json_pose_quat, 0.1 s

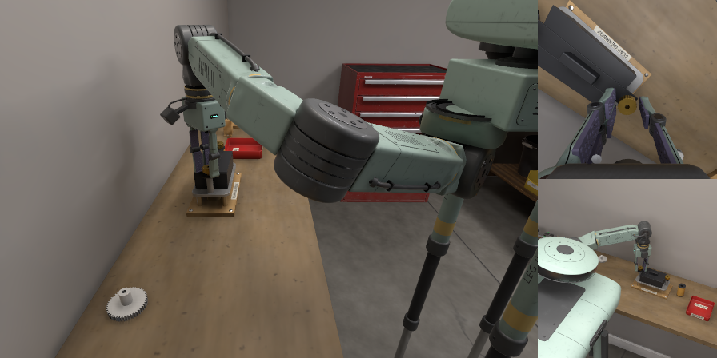R 703 -87 118, 0 0 -100, -64 76 0, 34. Base. Camera 570 534 406, 0 -89 -46, -100 0 1
{"arm": {"position": [0.703, -0.087, 0.118], "rotation": [0.002, 0.343, -0.939, 0.000], "gripper": 0.034}, "base": [0.000, 0.000, 0.000]}

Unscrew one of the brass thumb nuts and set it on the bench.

{"arm": {"position": [0.703, -0.088, 0.118], "rotation": [0.000, 0.089, -0.996, 0.000]}}
